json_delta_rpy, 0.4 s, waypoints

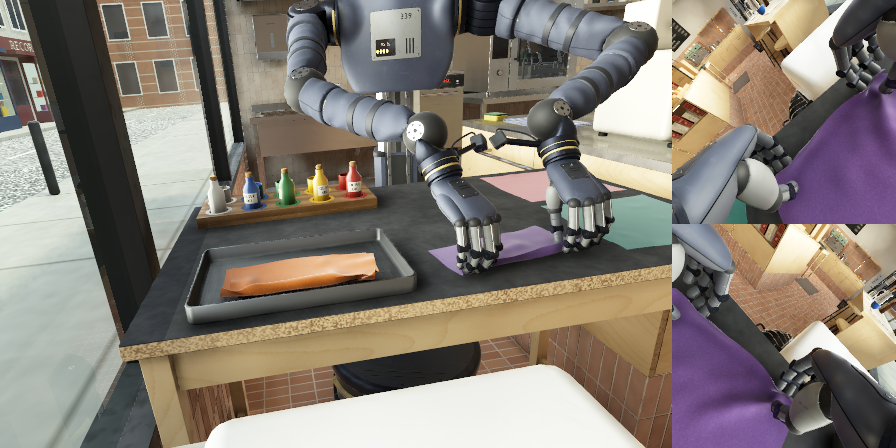R 628 123 15, 2 1 -100, 82 57 2, 14, tips 16 34 123, 21 62 125, 4 63 125, -12 59 122, -27 60 110. L 556 282 16, 2 1 -100, -98 -22 -2, 19, tips 14 -29 125, 21 -63 126, 4 -63 125, -13 -63 122, -28 -65 109. Base. Camera 1254 11 311, -93 -16 -34, -15 99 -7

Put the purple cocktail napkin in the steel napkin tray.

{"right": {"position": {"x": 5.4, "y": 3.8, "z": -0.7}, "rotation": {"roll": 0.0, "pitch": -0.1, "yaw": 0.0}, "grip": 0.04, "thumb": {"thumb_x": 0.0, "thumb_y": 6.7, "thumb_z": -2.1}, "index": {"index_x": 0.0, "index_y": -3.1, "index_z": -1.0}, "middle": {"middle_x": 0.0, "middle_y": -2.1, "middle_z": -1.0}, "ring": {"ring_x": 0.0, "ring_y": -0.5, "ring_z": 0.0}, "little": {"little_x": 0.0, "little_y": -1.0, "little_z": 0.0}}, "left": {"position": {"x": 4.2, "y": 1.4, "z": -0.3}, "rotation": {"roll": 0.0, "pitch": -0.1, "yaw": 0.0}, "grip": 0.02, "thumb": {"thumb_x": 0.2, "thumb_y": -9.3, "thumb_z": 0.0}, "index": {"index_x": 0.0, "index_y": 9.4, "index_z": 0.1}, "middle": {"middle_x": 0.0, "middle_y": 8.0, "middle_z": 0.0}, "ring": {"ring_x": 0.0, "ring_y": 8.0, "ring_z": 0.0}, "little": {"little_x": 0.5, "little_y": 8.0, "little_z": 0.0}}}
